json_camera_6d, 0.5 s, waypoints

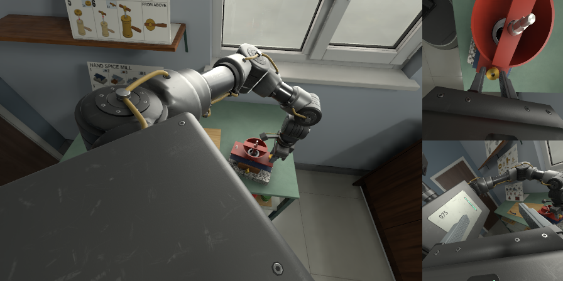R 321 136 181, -79 -45 42, 59 -37 72, 110. L 266 70 810, -10 56 82, 30 -77 56, 31. Head 60 54. Camera 829, 0 -59 -81
{"right": {"position": [0.321, 0.136, 0.181], "rotation": [0.169, -0.810, -0.561, 0.591, -0.373, 0.716], "gripper": 0.110}, "left": {"position": [0.266, 0.070, 0.810], "rotation": [-0.947, -0.307, 0.093, 0.305, -0.772, 0.558], "gripper": 0.031}, "head": [1.039, 0.942]}

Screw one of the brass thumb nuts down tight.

{"right": {"position": [0.321, 0.136, 0.181], "rotation": [0.170, -0.810, -0.562, 0.592, -0.372, 0.715], "gripper": 0.110}, "left": {"position": [0.266, 0.070, 0.810], "rotation": [-0.993, -0.003, -0.120, -0.064, -0.831, 0.552], "gripper": 0.022}, "head": [1.039, 0.942]}
